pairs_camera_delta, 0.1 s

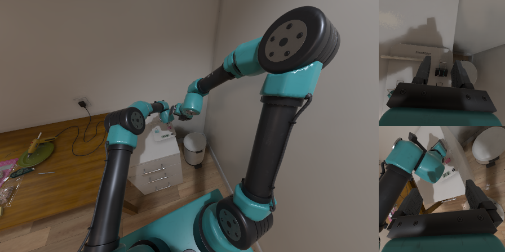R -59 -66 737, -40 15 91, 90 27 35, 94. L -190 -66 1027, -22 -3 97, 95 -22 21, 46. Camera 1499, 0 -66 -75

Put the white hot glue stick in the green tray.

R: position x=+0 y=+0 z=+0 | L: position x=-8 y=-6 z=-12 rotation rx=+3.5 ry=+3.3 rz=+6.3
